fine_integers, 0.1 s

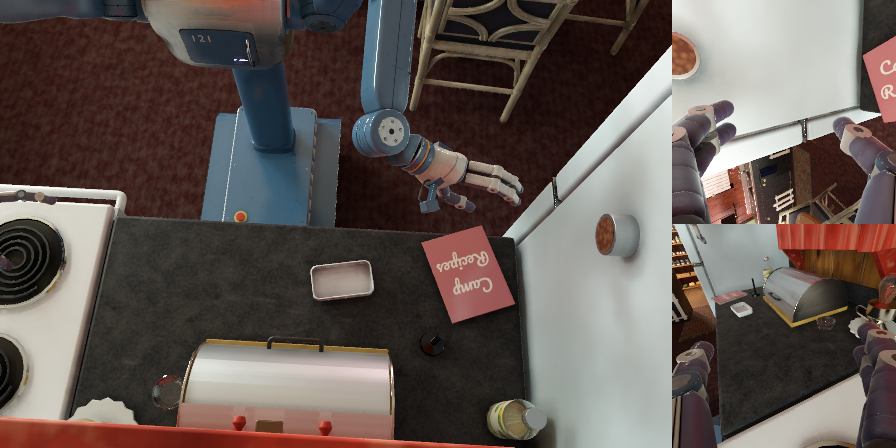R 614 -335 207, 38 91 -19, 92 -40 -5, 126, tips 0 -75 146, 12 74 147, -12 74 147. L 565 538 366, 20 84 -49, -13 -48 -87, 90, tips 0 54 145, 12 -53 147, -12 -53 147. Camera 948 289 1196, -36 -1 -93, -6 100 1
61434,-33490,20744,-16755,-10552,-13435,12610,0,-7488,14559,1152,7366,14673,-1152,7366,14673,56481,53822,36635,-20734,2674,-1327,8970,0,5404,14529,1151,-5277,14679,-1151,-5277,14679

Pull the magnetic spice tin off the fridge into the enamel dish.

61423,-33447,20733,-16751,-10551,-13434,12610,0,-7487,14559,1152,7360,14675,-1152,7360,14675,58078,55354,39381,-19171,2910,-1578,8993,0,5416,14523,1152,-5312,14676,-1152,-5312,14676
